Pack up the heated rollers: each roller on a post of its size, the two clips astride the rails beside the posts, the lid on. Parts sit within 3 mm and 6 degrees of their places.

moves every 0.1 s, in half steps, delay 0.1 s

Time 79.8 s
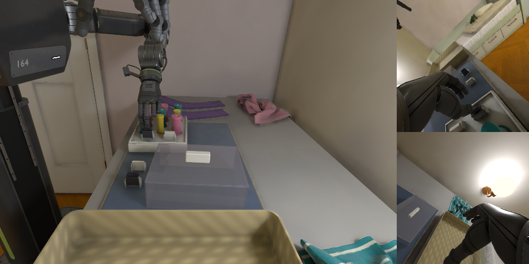C526 R476502320500600500599500487081t513490603i518589604m503590605r489590602l476588586e383453295 L464564396500600494490506599020t513477604i520444605m505445605r491466554l482467547e455502494

L497506369496504500500r500500501l500500501
L498516360494506499500l500500501
L497526362l501500501
L496532366495504497500l501500501
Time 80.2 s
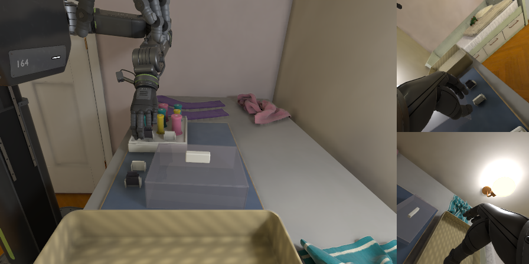C526 R477502320500600500599500487081t513490603i518589604m503590605r489590602l476588586e383453295 L464564378499600493492507599019t512477604i520444605m505445605r492466555l481467548e461504476

L496534387495504497500
L496534410l500500501
L498530443
L499524469e495516465
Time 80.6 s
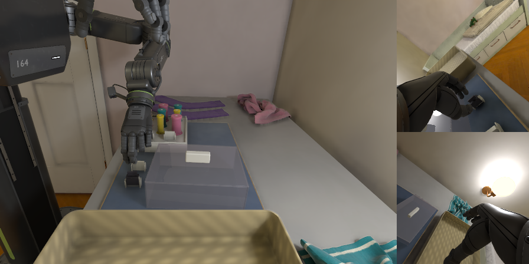C526 R476502320500600500599500487081t513490603i518589604m503590605r489590602l476588586e383453296 L464570357500600491495509599019t512477604i520444605m505445605r492466555l482467549e462510458

L500516488e497506485
L499508497
hold
hold
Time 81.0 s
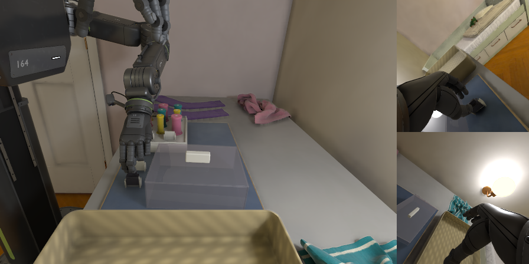C526 R476502320500600500599500487081t513490603i518589604m503590605r489590602l476588586e383453296 L465573354500600490495510599019t512477604i520444605m505445605r492466555l482467550e462512453

hold
L498510503t500497500i500503500m500502500
L498520503498500499500t500495500i500505500m500505500
L498524503i500505500
L497520501t500495500i500505500m500505500
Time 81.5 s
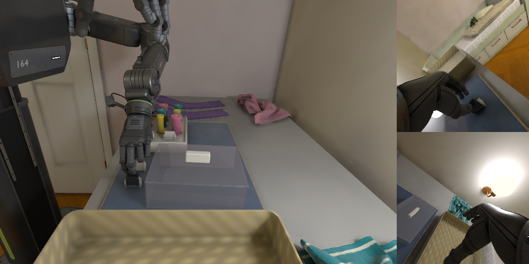C526 R476502320500600500599500487081t513490603i518589604m503590605r489590602l476588586e383453296 L465574354500599490495510599015t513474604i520447605m505447605r492466555l482467550e462512453

L497512501t500496500i500505500m500505500
Lt500496500i500506500m500505500
Lt500495500i500506500m500505500
Lt500495500i500505500m500505500
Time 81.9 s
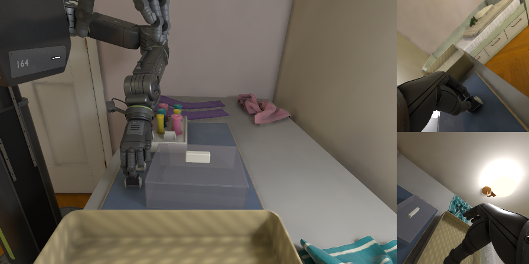C526 R476502320500600500599500487081t513490603i518589604m503590605r489590602l476588586e383453296 L465577354501599489495511599005t513470605i520452606m505453605r492466555l482467550e461514453

Lt500497499i499502499m500501499
L498498503t501491496i498505497m499503497r500500498l500500499
L498486503t502485493i498507496m499506496l501500498
L500470504r500500497
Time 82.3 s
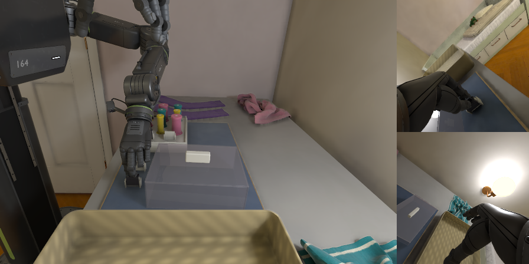C526 R476502320500600500599500487081t513490603i518589604m503590605r489590602l476588586e383453296 L464577354501599489495511599000t512469605i520456606m505455605r492466555l482467549e461514453

L500448507t502484494i498508496m500507497l501500498
L503434515501500498500r500500498l500500498
L510426543500500496500r500500498l500500498
L521426575501500491500r500500498l500500498e508446574
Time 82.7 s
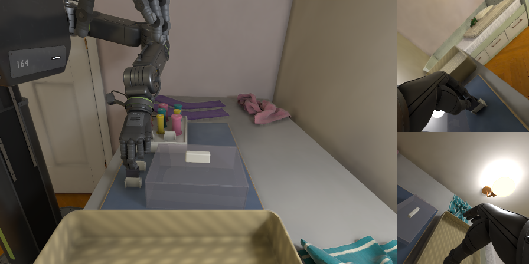C526 R476502320500600500599500487081t513490603i518589604m503590605r489590602l476588586e383453296 L465572354501599489495511599000t513467604i520456605m505455605r492466552l483467547e462511454

L532436604500500488500e503450603
L537444623500500488500r500500498l500499498e495454617
L540456634502500489500e485462625
L542466640502502489500e477472628
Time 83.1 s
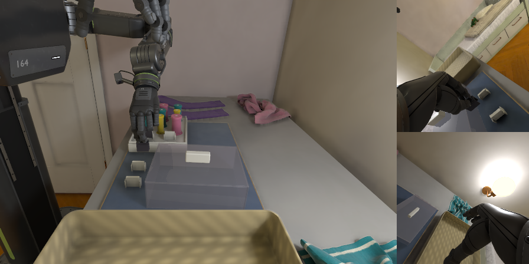C526 R476502320500600500599500487081t513490603i518589604m503590605r489590602l476588586e383453296 L469560368507599489495511599000t513467604i520456605m506455605r492466550l482467545e463503469

L542480640502502489500r500499499l500499499e467484624
L541496637502502489500e462494619
L535518615501500491500e462506594
L525534588502500492500
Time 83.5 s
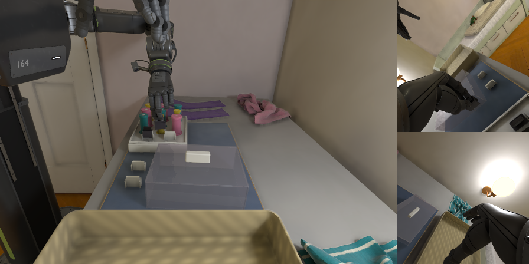C526 R476502320500600500599500487081t513490603i518589604m503590605r489590602l476588586e383453295 L476556390513599490496511599000t513467604i520456605m506455605r492466548l482465543e458499489

L515538555r500499499
L506530526
L501518510
hold
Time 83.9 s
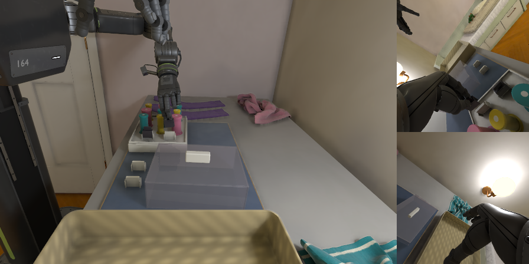C526 R476502320500600500599500487081t513490603i518589604m503590605r489590602l476588586e383453295 L480561401516598490497510599000t513467604i520456605m506455605r492465548l482465543e454501498

L499504502
hold
hold
hold
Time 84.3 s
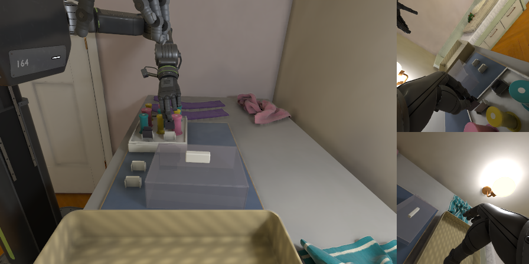C526 R476502320500600500599500487081t513490603i518589604m503590605r489590602l476588586e383453295 L480562402516598491497510599000t513467604i520456605m506455605r492465547l482465543e454502498

hold
hold
L497498501
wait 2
L495502497503500495500
L494506494507498492500
L494512494507498492500
L497516498
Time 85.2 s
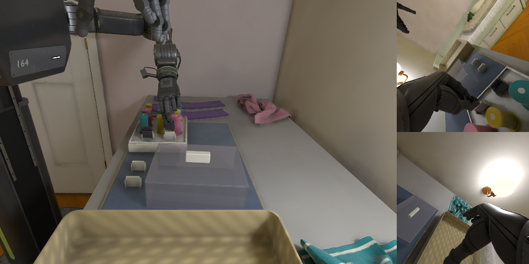C526 R476502320500600500599500487081t513490603i518589604m503590605r489590602l476588586e383453295 L480563401518598492497509600000t513467604i520456605m506455605r492465547l482465543e454502497

L497518501
L497518501
L493514500
L490510501501500503500
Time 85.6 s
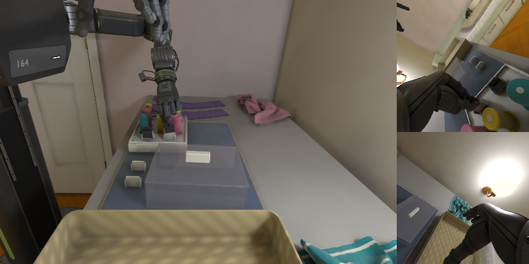C526 R476502320500600500599500487081t513490603i518589604m503590605r489590602l476588586e383453295 L480566401520598494496507600000t513467604i520456605m506455605r492465547l482465543e454503496

L493508500499500509500
L502510501501500519500
L511514502499500525500
L515516502500500528500
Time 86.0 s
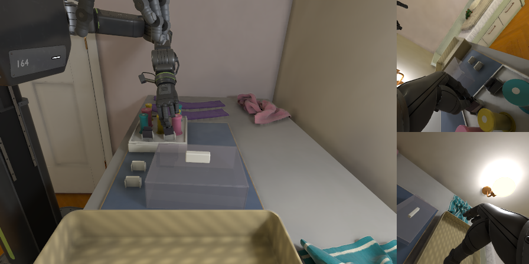C526 R476502320500600500599500487081t513490603i518589604m503590605r489590602l476588586e383453295 L479567401516599494496506600000t512467604i520456605m506456605r492465547l482465543e455504495

L511512502499500522500e505510487
hold
hold
hold
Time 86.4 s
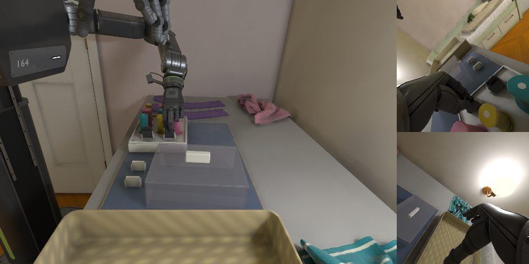C526 R477502320500600500599500487081t513490603i518589604m503590605r489590602l476588586e383453295 L480570401503600494495506600000t513467604i520456605m506456605r492465547l482465543e456505493

hold
hold
Lt501492498i499504499m499504499
Lt499500500i500501500m500501500
L497500501t500501500i500499500m500499500
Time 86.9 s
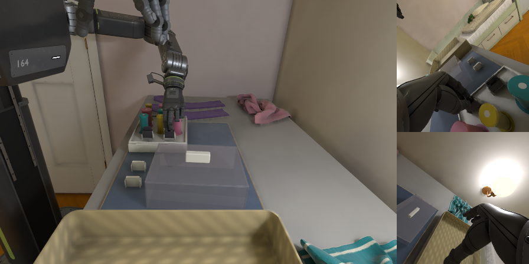C526 R476502320500600500599500487081t513490603i518589604m503590605r489590602l476588586e383453295 L481570401502600494495506600000t513467604i520456606m506456605r492465547l482465543e456505493

Lt500501499i500498499m500498499
L499502502t500501499i500497499m500497499
L499500502t500502500i500497500m500497500
L499496502t500509500i500491500m500491500r500501502l500500501
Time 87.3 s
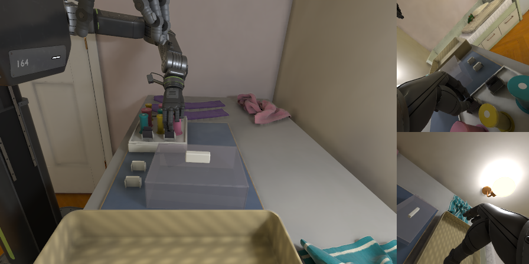C526 R476502320500600500599500487081t513490603i518589604m503590605r489590602l476588586e383453295 L481570401502600494495506600003t512470604i520454605m505453605r492465547l482465543e456505493

L497490501t500515500i500488500m500489500r500501505l500502504
L498478499t500510500m500491500l500501503
L500466496t500503500
L510456475r500500502l500500501
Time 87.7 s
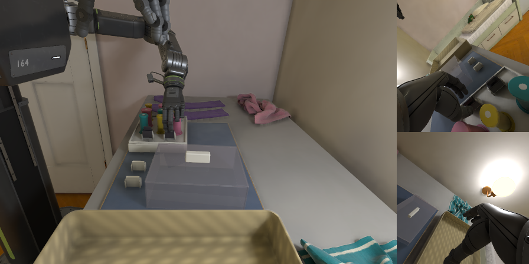C526 R476502320500600500599500487081t513490603i518589604m503590605r489590602l476588586e383453295 L481569401502600494495506600026t512482604i520442605m505443605r492466552l482467546e456505493

L523452449500502500500l500500502
L539456416502504501500r500500502
L549460392502504501500r500500502l501501503e534490388
L555466377502504501500
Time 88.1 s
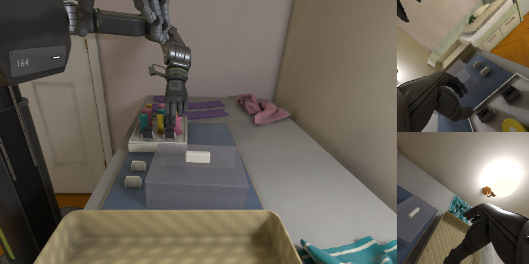C526 R476502320500600500599500487081t513490603i518589604m503590605r489590602l476588586e383453295 L484562394502600494496506600027t512481604i520441605m506441605r492466554l481466548e458503487

L559470370502504501500
L560476368503504499500
L558486372501504498500
L550500386500504500500
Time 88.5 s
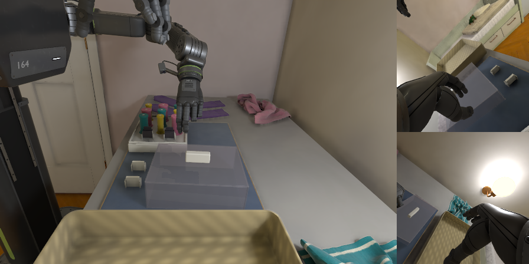C526 R477502320500600500599500487081t513490603i518589604m503590605r489590602l476588586e383454296 L494557374500600496499504600027t512480604i520441605m506441605r492466555l482468550e463503465

L540512407
L523518440
L512518468499502497500
L504512489
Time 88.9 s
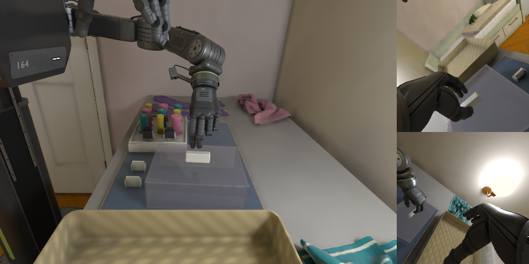C526 R476502320500600500599500487081t513490603i518589604m503590605r489590602l476588586e383453296 L501558358499600496501504600027t512480604i520441605m506441605r492466555l482467550e460507442

hold
hold
hold
hold
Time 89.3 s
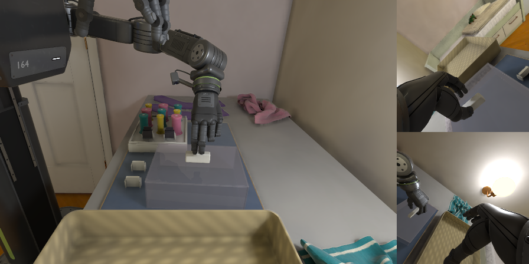C526 R476502320500600500599500487081t513490603i518589604m503590605r489590602l476588586e383453296 L502560356500600496502504600027t512480604i520441605m506441605r492466555l482467550e460509439

L498516503500498500500t500498500i500502500m500502500
L498532503t500496500i500504500m500504500
L498538503t500496500i500504500m500504500e494516487
L496532502t500496500i500504500m500504500
L496518502t500497500i500504500m500504500
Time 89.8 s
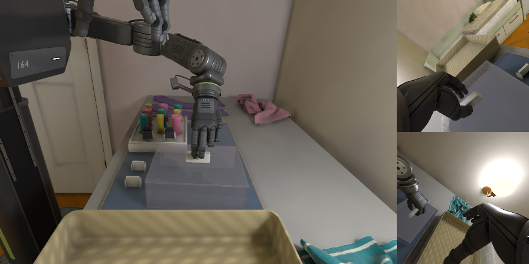C526 R476502320500600500599500487081t513490603i518589604m503590605r489590602l476588586e383453296 L502563356500600496501504600022t512478604i520443605m505444605r492466555l482467550e459511439

Lt500497500i500504500m500504500
L498502503t500497500i500504500m500504500
Lt500499500i500504500m500504500
Lt500501500i500501500m499500500
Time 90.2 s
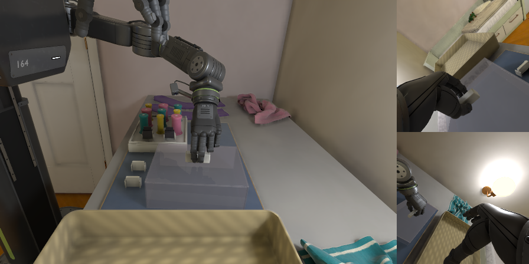C526 R476502320500600500599500487081t513490603i518589604m503590605r489590602l476588586e383453296 L502566356500600496501504600013t513474604i520448605m506449605r492466555l482468550e459511438

Lt501494498i499502499m500502499
Lt501487496i499504498m500505497r500500497l500500498
L498496503t502483495i499507498m500507497
L496486502500498500500i499507498l501500498
L496472502500494500500m499507497r500500498l501499498
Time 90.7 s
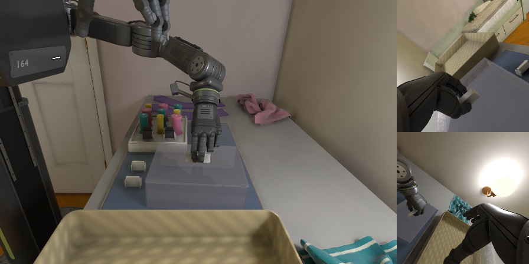C526 R476502320500600500599500487081t513490603i518589604m503590605r489590602l476588586e383453296 L502566356500600496501504600010t513473604i520450605m506450605r492466553l482467548e459511438

L496452507500482500500t501486495r500500498
L493434512500470500500r500500498l500500498
L488420525500460500500r500500498l500500498
L481418537500454500500
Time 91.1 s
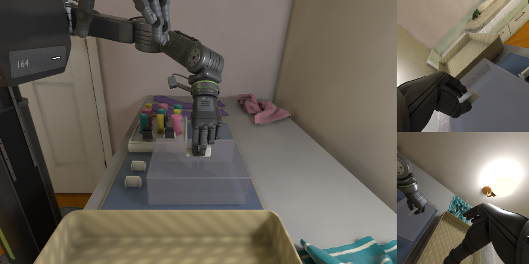C526 R477502320500600500599500487081t513490603i518589604m503590605r489590602l476588586e383453296 L502562356500600497495503600010t513472604i520449605m505449605r492466551l483467547e460507442

L474424549500450500500r500500498l500500498e510400575
L470434559499450502500e501396574
L465444568497450501500e493394568
L462452573499450502500i499508497r499499499l500499499
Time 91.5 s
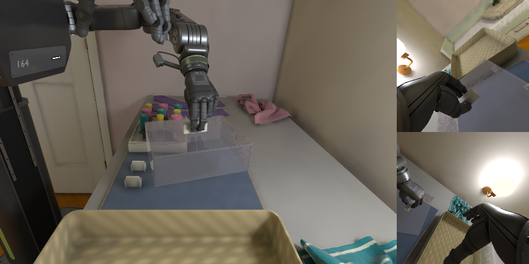C526 R476502320500600500599500487081t513490603i518589604m503590605r489590602l476588586e383453295 L500550362502600497470503595010t513472604i520449605m505449605r492466549l482467544e462492454

L460458576499450502500
L461464579499450502500
L461468579499450502500
L460474581499448502500r500499499l500499500
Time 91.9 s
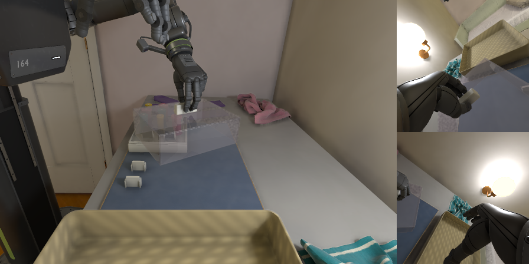C526 R476502320500600500599500487081t513490603i518589604m503590605r489590602l476588586e383453295 L494542373502600497446504584010t513472604i520450605m505449605r491465548l482466543e460477465

L462478582500448500500e476456549
L462480582500448500500
L462482582502450501500
L461484584502450501500
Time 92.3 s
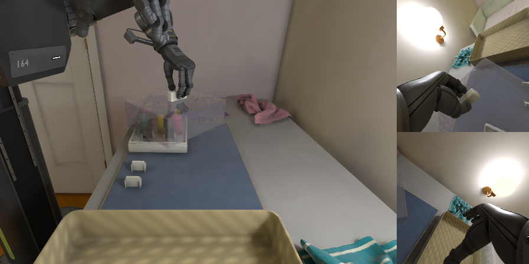C526 R476502320500600500599500487081t513490603i518589604m503590605r489590602l476588586e383453295 L487538387503600497422504563010t512472604i520450605m505449605r491464547l482465543e456469474

L461488584502448501500
L461492584502448501500e479480536
L461494584502448501500e480482535
L461498584502450501500e481484533
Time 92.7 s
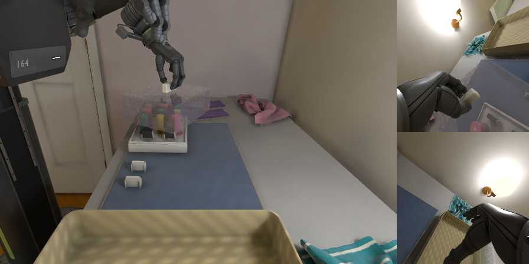C526 R476502320500600500599500487081t513490603i518589604m503590605r489590602l476588586e383453295 L481537400503600498408504539010t512472604i520450605m505449605r491464547l482465543e452465481

L461502584502450501500e483488529
L463508580502452501500e482482520
L469512570502456501500e483474506
L475516555502464501500e488480497
